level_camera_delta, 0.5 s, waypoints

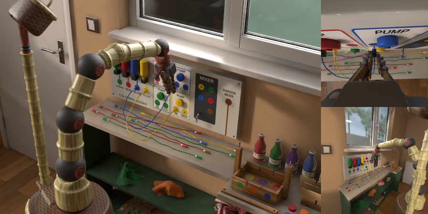R 59 1100 2085, 21 93 30, 82 0 -57, 13. Base. Camera 1346, 0 50 87, 100 0 0

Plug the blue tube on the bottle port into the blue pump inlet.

R506493507503500498498 B500500500
